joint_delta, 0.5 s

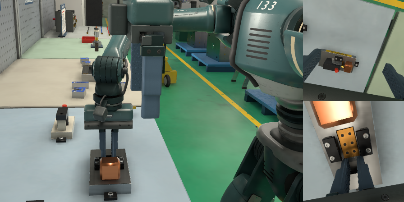R joints 87 12 -106 86 -92 74 -14, 452 -2 41, 0 0 -100, 100 -2 0, 14. L joints 128 65 -110 101 -72 101 -145, 421 351 293, 0 0 -100, 0 100 0, 110. Torso joints 438. Base. Camera 486 802 423, -16 -94 -29, -99 16 3

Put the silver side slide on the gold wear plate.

R512516506517507509498500 B500500500
